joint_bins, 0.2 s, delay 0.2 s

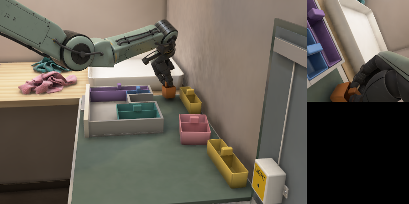R joints -32 49 49 31 -67 -86, 698 496 85, 40 11 -91, -26 97 0, 9, tips 19 43 148, 31 71 149, 8 70 149, -13 48 73. Torso joints 634. Base. Camera 437 -825 528, 14 92 -37, 99 -15 1

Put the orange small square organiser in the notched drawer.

127 115 167 121 109 148 0 128 131 127 128 127 127 128 127 127 128 129 126 128 128 128 128
